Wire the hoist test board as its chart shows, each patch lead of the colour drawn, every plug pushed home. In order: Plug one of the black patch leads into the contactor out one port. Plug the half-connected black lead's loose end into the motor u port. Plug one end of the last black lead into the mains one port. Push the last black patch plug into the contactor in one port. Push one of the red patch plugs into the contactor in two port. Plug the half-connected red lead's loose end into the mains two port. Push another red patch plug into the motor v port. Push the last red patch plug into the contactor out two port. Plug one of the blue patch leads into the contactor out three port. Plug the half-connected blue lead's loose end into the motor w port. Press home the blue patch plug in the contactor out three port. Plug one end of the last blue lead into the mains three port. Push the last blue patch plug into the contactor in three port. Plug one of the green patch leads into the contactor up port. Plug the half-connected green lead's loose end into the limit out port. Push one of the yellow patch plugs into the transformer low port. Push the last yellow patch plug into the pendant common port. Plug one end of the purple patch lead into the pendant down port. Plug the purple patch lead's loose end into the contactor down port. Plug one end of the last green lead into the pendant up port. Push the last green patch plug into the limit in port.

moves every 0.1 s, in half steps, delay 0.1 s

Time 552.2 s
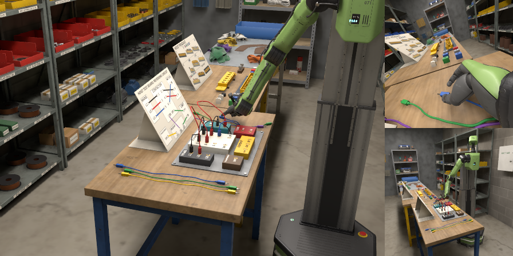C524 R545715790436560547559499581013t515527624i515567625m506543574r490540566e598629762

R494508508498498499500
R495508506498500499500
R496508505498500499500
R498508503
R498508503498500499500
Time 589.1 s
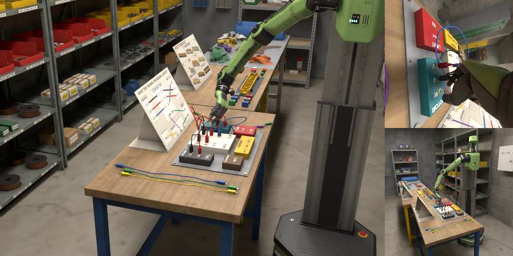C524 R527707750443579479535500406013t515528624i515567626m507544575r490541566e585609779

hold
hold
hold
R497504500
hold
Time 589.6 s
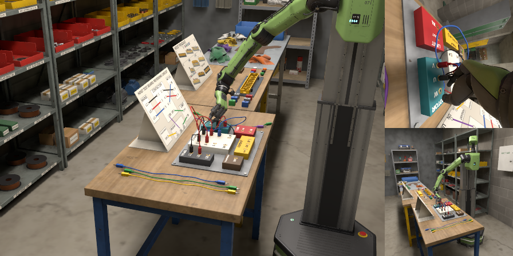C524 R527707750442579479534500406012t515528624i515566625m507544575r490541566e585609778

hold
hold
R500504500500502500500t500503500i500496500
Rt500504500
Rt500504500i500496500
Rt500504500i500495500
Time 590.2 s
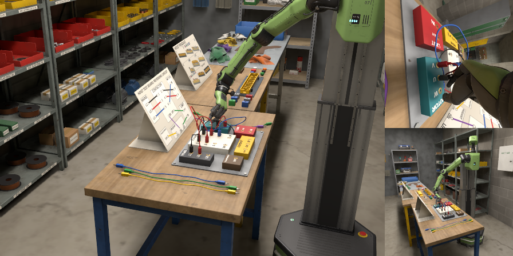C524 R526707749442579479533500406007t515531624i515563625m507544575r490541566e585609778

Rt500504500
Rt500504500i500495500
Rt500504500i501494500
Rt500504500i500499500
Rt500504500
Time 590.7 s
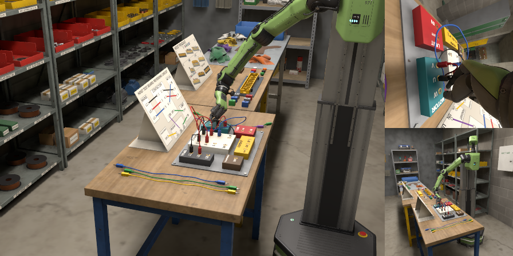C524 R526707749442579479533500406000t515537624i516559626m507544575r490541566e585609778

Rt500504500
Rt500504500
Rt500504500
Rt500505500
Rt500505500
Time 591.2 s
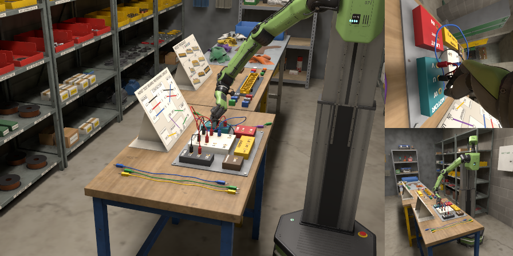C524 R526707749442579479533500406000t515543624i515560626m507544575r490541566e585609778

hold
R502502501502498501500t500502500i501497499
R503500502t501504497i502490497m500500498r500500499
R503500502502498501500t501512494i503483494m500500497r500500497
Rt502519490i504477490m500500497
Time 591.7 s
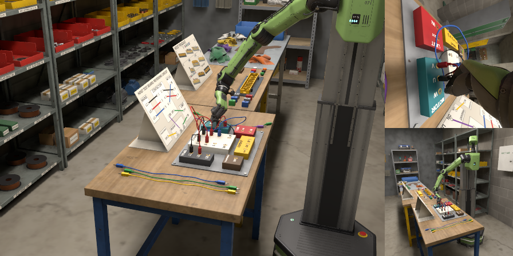C524 R527707749443579479534500406000t515547623i516557625m507544573r490541565e585608779

R500502503t502519491m500500497r500500497
Rm500500497r500500497
Rm500500497r500500497
Ri502479491m500500497r500500497
Rm500500497r500500497
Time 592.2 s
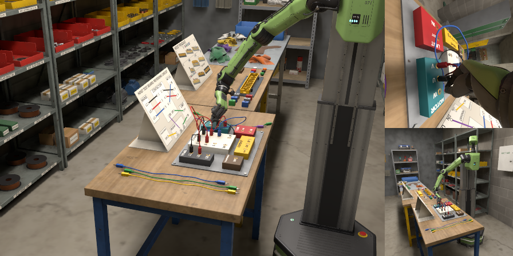C524 R527707749442579479535500406000t515548623i518556625m507544569r490541560e585608778

Rm500500497
Rm500500497r500501497
Rm500500497
Rt502517492i503480491r500501499
R502502504t502506496i502489495m500500502r500499503
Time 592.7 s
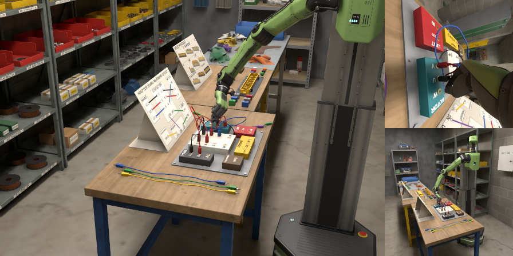C524 R527707749442579479535500406000t515548623i518556625m507544564r490542557e585608779

R505500504500498500500t500489500i499502499m499499507r500499505
R508498509500496500500t499482502i496509501m500498508r500499506
R511492509500494497500t499482502i498511501m500500507r500499506
R514484508498492493500i497510501m500500502r500500505
R520476507496488492500i498506500m500501502
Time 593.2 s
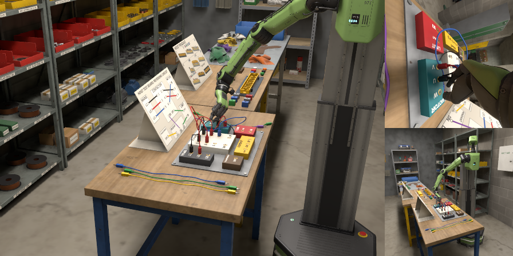C524 R528705750445580476538499407011t515529624i515566625m507543573r490540565e584606780

R524470508496486492500i498504500
R524468511495484491500
R522466514496484489500i499500500
R516464522497486490500i500499500
R504460534502486491500i500497500
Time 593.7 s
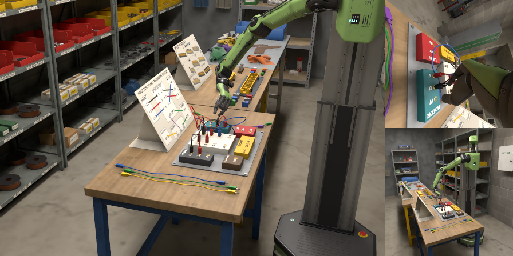C524 R534697754456584467549492413015t515527625i514570626m507543574r490540566e581599783

R492458550509488492500i501497500
R480456563515492494500i501497500
R468456571520494497500
R457456573523496500500
R449454569526500502500
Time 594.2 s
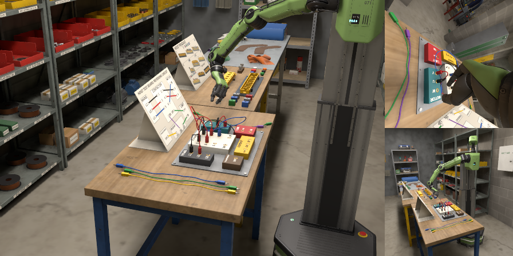C524 R528686770462589476555502417013t515527625i515567626m507543574r490540566e575589783

R445454558523502503500
R440456545521504506500
R439462526514506508500
R440470509508510509500
R442478496503514510500
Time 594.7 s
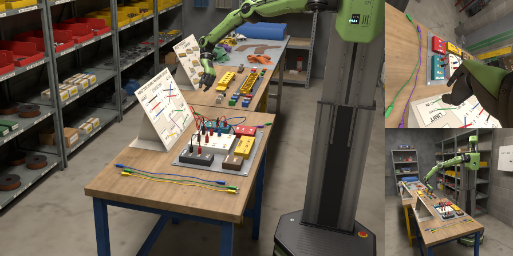C524 R513675781457590492551517416013t515527625i515567626m507543574r490540566e569583780

R446482488500514510500
R453484486500514510500
R459484488501512508500
R468486493501508506500
R477486497502506504500
